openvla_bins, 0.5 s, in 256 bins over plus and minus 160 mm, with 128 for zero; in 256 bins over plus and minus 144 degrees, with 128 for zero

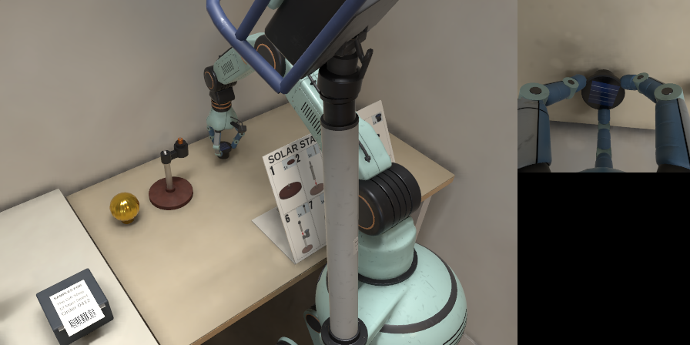R -113 -83 1538, -2 74 67, -97 16 -20, 49, tips 0 -33 146, 28 16 146, -28 17 146. Base. Camera 1020, 2 -74 -67

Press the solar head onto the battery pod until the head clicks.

99 93 48 127 150 148 62 128 128 128 128 128 128 128 128 128 128 128 128
